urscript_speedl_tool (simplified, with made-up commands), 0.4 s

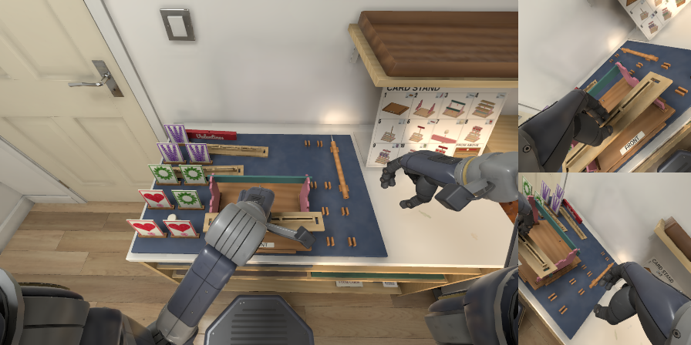R 289 402 235, 0 100 -1, -29 1 96, 36, tips 15 22 124, 24 72 125, 6 72 125, -10 40 66, -21 39 60. L 11 511 225, 2 100 2, -21 3 -98, 6, tips 15 -35 124, 20 -57 126, 3 -54 125, -13 -52 122, -27 -51 109. Base. Head 0 54. Camera 682, 0 81 58, 100 0 0

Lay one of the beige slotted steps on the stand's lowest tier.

right: speedl(in_tool([0.001, 0.001, 0.000, 0.00, 0.00, 0.00]), a=5)
right: rq_move(160)
right: set_thumb([0.000, 0.000, 0.000])
right: set_index([0.000, 0.000, 0.000])
right: set_middle([0.000, 0.000, 0.000])
right: set_ring([0.000, 0.000, 0.000])
right: set_little([0.000, 0.000, 0.000])
left: speedl(in_tool([-0.027, 0.001, 0.096, 0.02, 0.02, 0.06]), a=5)
left: rq_move(255)
left: set_thumb([0.000, 0.000, 0.000])
left: set_index([0.000, 0.000, 0.000])
left: set_middle([0.000, 0.000, 0.000])
left: set_ring([0.000, 0.000, 0.000])
left: set_little([0.000, 0.000, 0.000])
set_base([0.000, 0.000, 0.000])
set_head([0.00, 0.00])
